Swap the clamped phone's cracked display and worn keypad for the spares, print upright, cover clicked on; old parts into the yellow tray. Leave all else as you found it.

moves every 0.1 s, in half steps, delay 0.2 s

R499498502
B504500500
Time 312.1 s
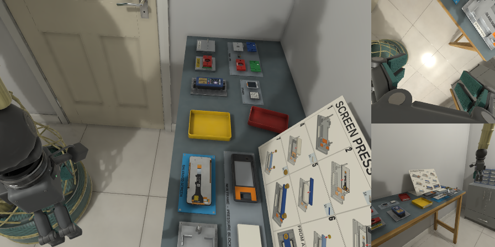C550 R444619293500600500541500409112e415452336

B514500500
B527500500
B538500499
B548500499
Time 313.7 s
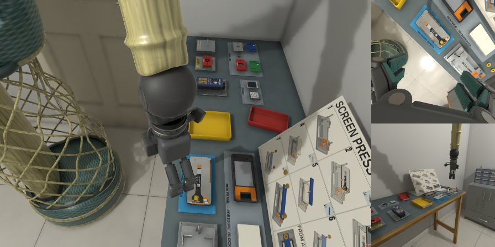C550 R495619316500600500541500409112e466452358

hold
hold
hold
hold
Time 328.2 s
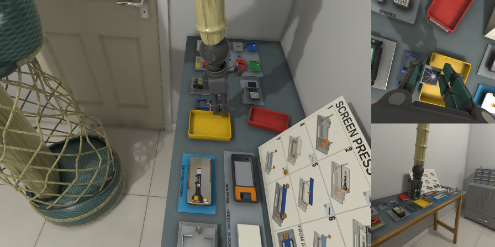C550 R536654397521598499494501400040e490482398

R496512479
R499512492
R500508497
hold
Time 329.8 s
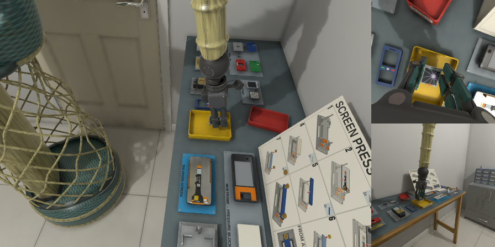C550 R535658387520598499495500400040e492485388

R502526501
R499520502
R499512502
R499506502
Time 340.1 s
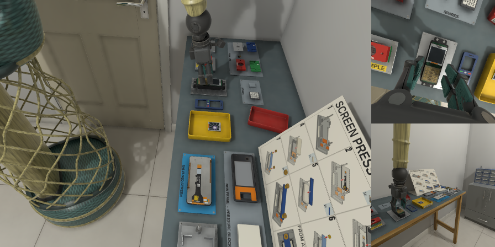C550 R526656443521598499493500400052e477485442

hold
R497502500
R499502502500500500484
hold
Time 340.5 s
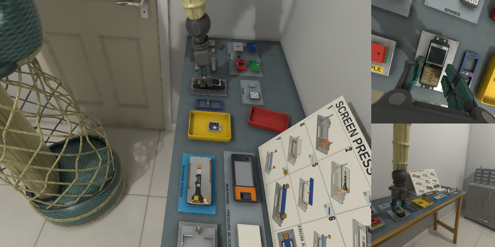C550 R527658442521598498493500400052e479487443

R500500500
hold
hold
R500500500500500500495
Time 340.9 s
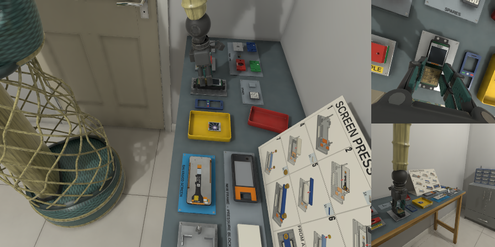C550 R526658443521598498493500400040e479487443

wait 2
R497488500
R497476495
R496474466
R494482434
R492490411
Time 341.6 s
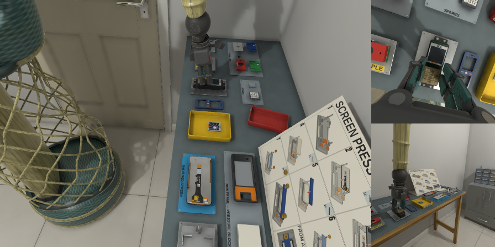C550 R526656442521598498493500400040e478485442

R493494401
R491498400
R490500402
R491500400497502500500
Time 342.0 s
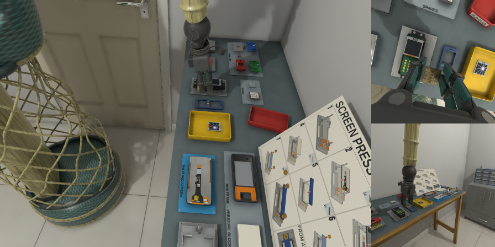C550 R525653425521598499493500400040e484480423

R491500400
R492504411
R490508423500500500500e511506404
R493510442e510510424
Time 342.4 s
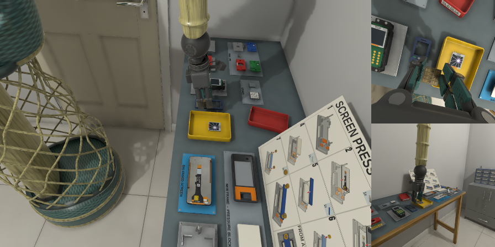C550 R523653403521598498492499400040e488479401

R496512461e508510452
R499512479e506512479
R498512493e506512489
R498506499e504508498
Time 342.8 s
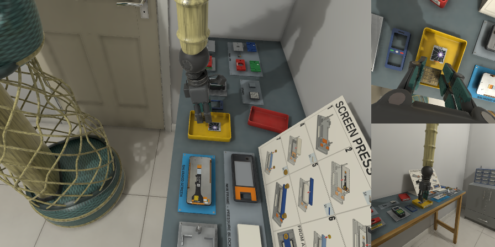C550 R521656390521598498492500400040e490481385

Re502504501
hold
hold
R498512499
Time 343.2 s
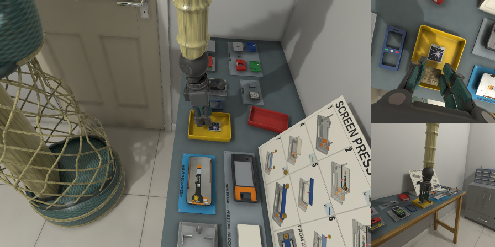C550 R521658388521598498492499400040e491482383

R497524497500502500500
R498528496
R501526498
R500520500
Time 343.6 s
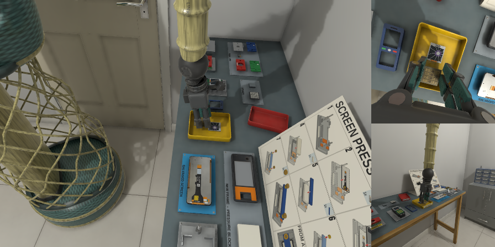C550 R521660388521598497491499400040e492485382

R499512502
R497506500
R497502500500500500510
R500502500
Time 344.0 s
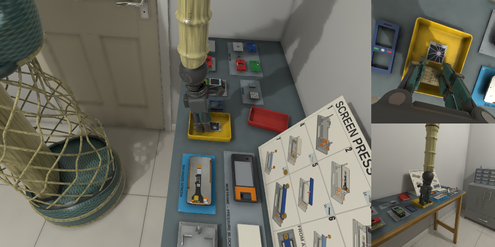C550 R521665388521598497491499400040e494489381

hold
hold
hold
hold
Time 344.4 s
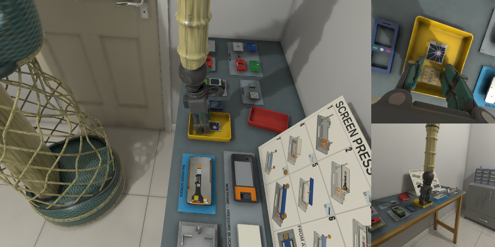C550 R521665388521598498491500400050e495489381

R499494502
R499488502
R502478501
R508468506
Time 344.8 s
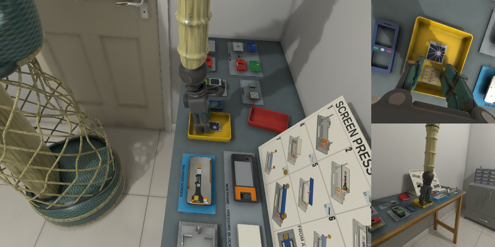C550 R521664388521598498491499400050e494489381

R526458519
R545456534
R566466549
R579480559
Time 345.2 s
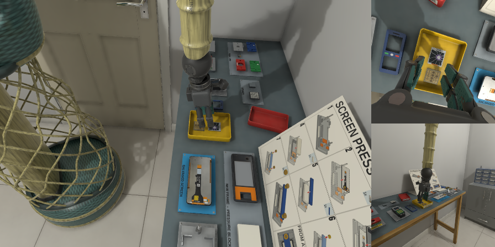C550 R525657390521598498491500400050e492483385

R586492562500498500500
R586498562
R585500561
R585498561501500498504
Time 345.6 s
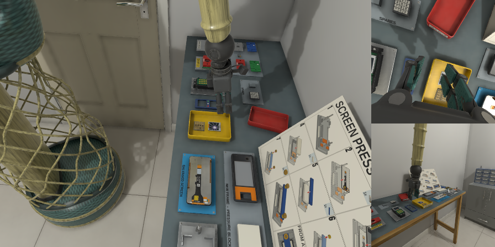C550 R542654402521598498492499400050e490483406

R583498562
R583500560
R580502557
R577506555e500556554
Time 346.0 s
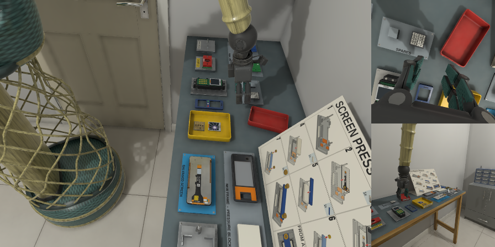C550 R561653416521598498492500400054e489491424

R562512545e503554541
R543516532501498498500e505546525
R526518519e507534511
R514518509e506524502
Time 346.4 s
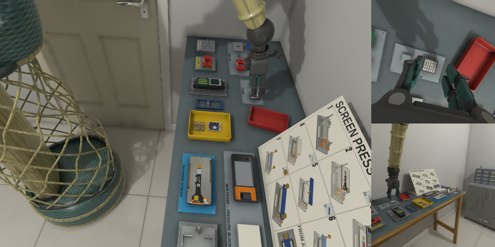C550 R576655426521598498492500400054e489504436

R506514502e504514498
R502510501e504510498
R500506500e503504497
R498504499e501502498
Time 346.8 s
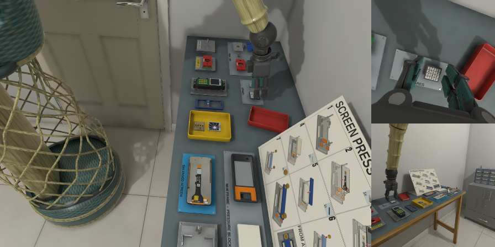C550 R579659428521598499493500400054e490510438

Re503504500
hold
hold
R500506497
R501514493497500500500
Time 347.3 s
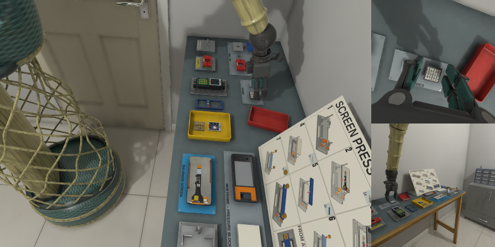C550 R579660428521598499493501400054e491510438

R501516493
R501512498
R500506500
R497504500
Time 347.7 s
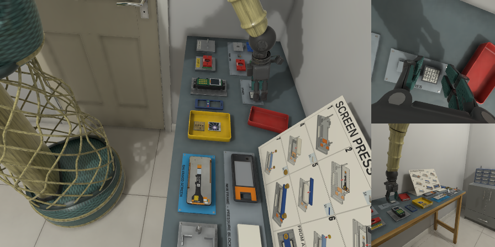C550 R579662427521598498493499400054e491513438

hold
R498500499500500500482
hold
hold
